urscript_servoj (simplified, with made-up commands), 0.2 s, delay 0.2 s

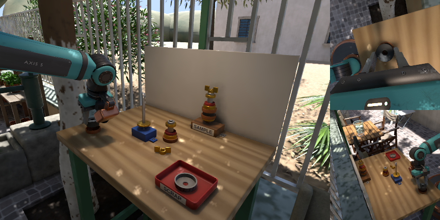R joints -21 -15 120 26 76 83, 434 244 57, -15 39 -91, 93 36 0, 49. Camera 369 -516 366, 42 84 -35, 90 -45 2
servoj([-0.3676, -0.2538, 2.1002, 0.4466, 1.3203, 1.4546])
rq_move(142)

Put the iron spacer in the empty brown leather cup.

servoj([-0.3830, -0.2536, 2.1050, 0.4542, 1.3085, 1.4646])
rq_move(168)
